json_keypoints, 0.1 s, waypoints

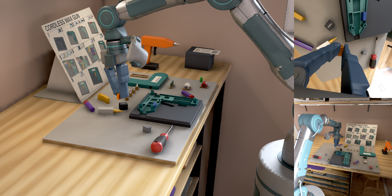R 619 -83 90, -20 10 -97, -86 47 22, 9. Base. Camera 201 1349 628, 22 -91 -35, -97 -25 5
{"arm": {"points": [643.2, -95.1, 206.6, 631.2, -89.8, 86.5, 606.7, -76.5, 92.9]}, "base": [0.0, 0.0, 0.000]}

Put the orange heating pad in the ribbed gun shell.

{"arm": {"points": [615.1, -134.5, 200.8, 592.1, -131.4, 82.6, 573.3, -127.5, 88.1]}, "base": [0.0, 0.1, 0.000]}
